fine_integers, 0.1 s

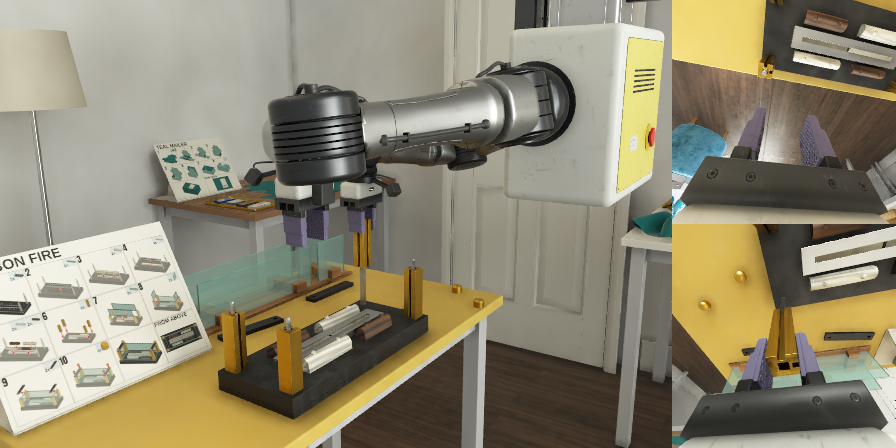R 483 -10 1032, 0 1 -100, 1 100 1, 30. L 340 360 1109, 0 0 -100, -1 -100 0, 44. Base. Camera -319 1151 1369, 59 -78 -23, -80 -60 -3
48341,-1017,103182,-166,-31391,-120,2983,33969,36049,110888,31380,-126,51,4397,0,0,0

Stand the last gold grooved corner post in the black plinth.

48355,-1010,102691,-165,-31399,-128,3,33988,36047,110895,31379,-126,55,4397,1,15,3
